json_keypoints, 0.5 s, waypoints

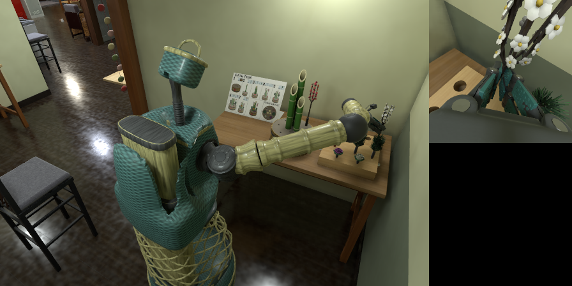R 940 -665 144, 39 -72 -57, -88 -47 0, 7. Base. Camera -629 -738 1020, 62 51 -59, 61 -79 -3
{"arm": {"points": [893.9, -578.5, 212.6, 952.5, -658.7, 143.8, 928.3, -671.6, 143.8]}, "base": [0.0, 0.0, 0.000]}

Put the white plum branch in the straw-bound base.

{"arm": {"points": [894.0, -553.0, 378.7, 949.0, -635.7, 310.6, 931.3, -645.0, 310.6]}}
